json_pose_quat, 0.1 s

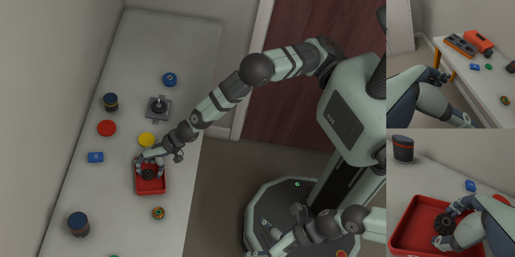R 658 -179 883, 28 37 -89, 78 -62 -1, 47, tips 12 10 104, 20 68 105, 5 69 105, -8 34 52. L 504 192 1056, 40 -74 -54, -70 -63 34, 81, tips 13 10 103, 18 -89 104, 3 -89 105, -11 -90 102. Base. Camera 897 516 2233, -27 -49 -83, -91 41 6
{"right": {"position": [0.658, -0.179, 0.883], "rotation": [0.108, -0.875, -0.420, -0.214], "gripper": 0.047, "thumb": [0.012, 0.010, 0.104], "index": [0.020, 0.068, 0.105], "middle": [0.005, 0.069, 0.105], "ring": [-0.008, 0.034, 0.052]}, "left": {"position": [0.504, 0.192, 1.056], "rotation": [0.326, 0.831, -0.284, 0.351], "gripper": 0.081, "thumb": [0.013, 0.010, 0.103], "index": [0.018, -0.089, 0.104], "middle": [0.003, -0.089, 0.105], "ring": [-0.011, -0.090, 0.102]}, "base": [0.000, 0.000, 0.000]}

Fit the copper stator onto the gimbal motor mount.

{"right": {"position": [0.658, -0.180, 0.897], "rotation": [0.108, -0.875, -0.421, -0.213], "gripper": 0.046, "middle": [0.005, 0.070, 0.105], "ring": [-0.008, 0.034, 0.054]}}
